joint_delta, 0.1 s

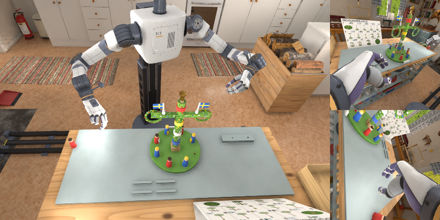R joints -40 45 48 124 68 -60 -35, 376 -494 135, 24 -24 -94, 89 44 12, 38, tips 15 21 125, 23 73 125, 6 73 126, -10 40 66, -22 40 59. L joints 23 50 -10 100 104 -75 0, 493 229 215, -30 -65 -70, -84 53 -13, 36, tips 15 -21 125, 24 -73 125, 6 -72 125, -10 -40 66, -22 -39 59. Torso joints 736. Base. Camera 1055 -495 891, -60 34 -72, 45 89 4

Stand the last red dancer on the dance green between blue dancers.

R443457541447556586191499t500500500i500500500m500500500r500500500l500500500 L501500499499500499500499t500499500m500500500r500500500l500500500 B500500500
